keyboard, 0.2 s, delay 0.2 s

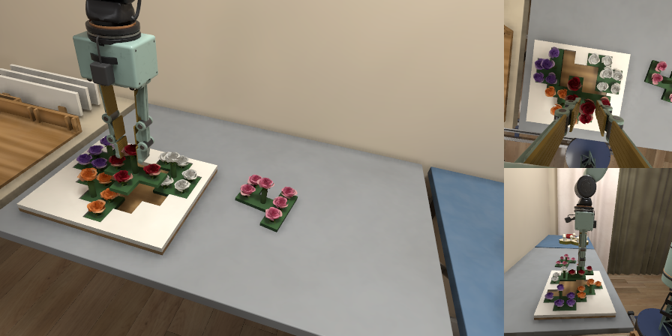R -228 434 632, 0 100 0, 96 0 -28, 39. Base. Camera 589, 5 59 80, 100 -8 0

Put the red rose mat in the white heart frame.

> d1 f9 x5
